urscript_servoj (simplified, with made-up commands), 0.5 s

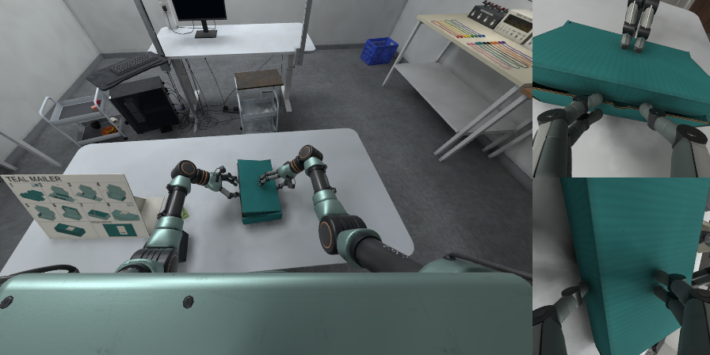R joints 28 -7 56 34 -88 -97, 533 -18 68, -10 65 -75, -11 74 66, 88, tips 0 -53 146, 12 52 146, -12 52 146. L joints 12 8 78 54 -85 15, 509 131 78, 10 -71 -69, -96 -27 13, 49, tips 0 33 146, 12 -33 147, -12 -33 147. Torso joints 775. Base. Head 0 57. Camera 123 0 773, 54 0 -84, 0 -100 0
right: servoj([0.4834, -0.1295, 0.9820, 0.6015, -1.5431, -1.6968])
right: rq_move(77)
right: set_thumb([0.000, -0.053, 0.146])
right: set_index([0.012, 0.052, 0.146])
right: set_middle([-0.012, 0.052, 0.146])
left: servoj([0.2173, 0.1431, 1.3546, 0.9391, -1.4901, 0.2614])
left: rq_move(156)
left: set_thumb([0.000, 0.033, 0.146])
left: set_index([0.012, -0.033, 0.147])
left: set_middle([-0.012, -0.033, 0.147])
set_torso([0.775])
set_base([0.000, 0.000, 0.0000])
set_head([-0.0013, 1.0005])

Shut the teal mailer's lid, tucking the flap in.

right: servoj([0.4852, -0.1314, 0.9760, 0.6023, -1.5391, -1.6989])
right: set_thumb([0.000, -0.052, 0.146])
right: set_index([0.012, 0.053, 0.146])
right: set_middle([-0.012, 0.052, 0.147])
left: servoj([0.2164, 0.1502, 1.5143, 0.9001, -1.5915, 0.1780])
left: rq_move(153)
left: set_thumb([0.000, 0.034, 0.146])
left: set_index([0.012, -0.034, 0.147])
